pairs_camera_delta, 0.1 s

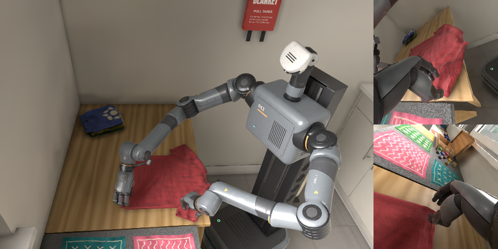R -260 326 1280, -7 76 64, -20 62 -76, 34, tips 17 22 123, 26 72 125, 6 72 124, -15 72 121. L 32 371 1264, -6 75 65, 51 59 -63, 34, tips 17 -21 123, 26 -72 125, 6 -72 125, -15 -72 121. Base. Camera 1156, 8 -76 -65

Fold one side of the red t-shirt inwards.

R: position x=-6 y=+11 z=+12 grip=+1 thumb thumb_x=+0 thumb_y=-1 thumb_z=+0 index index_x=+0 index_y=+1 index_z=+0 ring ring_x=+0 ring_y=+0 ring_z=+0 | L: position x=-7 y=+12 z=+11 rotation rx=-0.2 ry=-0.1 rz=+0.1 grip=+1 thumb thumb_x=+0 thumb_y=+1 thumb_z=+1 index index_x=+0 index_y=-1 index_z=+0 middle middle_x=+0 middle_y=+0 middle_z=+0 ring ring_x=+0 ring_y=+0 ring_z=+0 | base forward=+0 left=+0 turn_left=+0.0
